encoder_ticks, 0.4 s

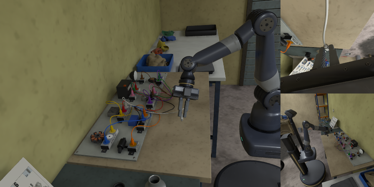R joints -15 19 93 41 58 70, 459 237 118, 10 60 -79, -95 -18 -26, 12. Torso joints 392. Base. Camera 372 1089 684, 26 -85 -46, -96 -24 -11
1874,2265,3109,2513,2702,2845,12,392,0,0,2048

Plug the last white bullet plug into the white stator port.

1841,2342,2946,2377,2736,2803,0,392,0,0,2048
